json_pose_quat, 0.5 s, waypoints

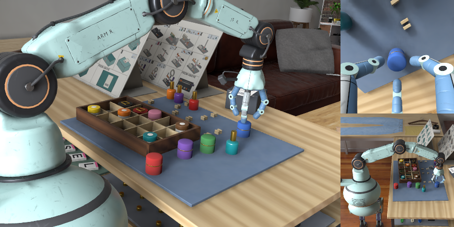R -57 -686 77, 1 -1 -100, 54 -84 1, 52, tips 0 -34 146, 29 17 147, -29 17 147. Base. Camera -789 271 518, 70 -62 -36, -64 -76 6
{"arm": {"position": [-0.057, -0.686, 0.077], "rotation": [0.006, 0.960, 0.282, 0.001], "gripper": 0.052, "thumb": [0.000, -0.034, 0.146], "index": [0.029, 0.017, 0.147], "middle": [-0.029, 0.017, 0.147]}, "base": [0.000, 0.000, 0.000]}

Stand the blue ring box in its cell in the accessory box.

{"arm": {"position": [-0.057, -0.686, 0.058], "rotation": [0.006, 0.961, 0.277, -0.005], "gripper": 0.040, "thumb": [0.000, -0.028, 0.146], "index": [0.024, 0.014, 0.147], "middle": [-0.024, 0.014, 0.147]}}
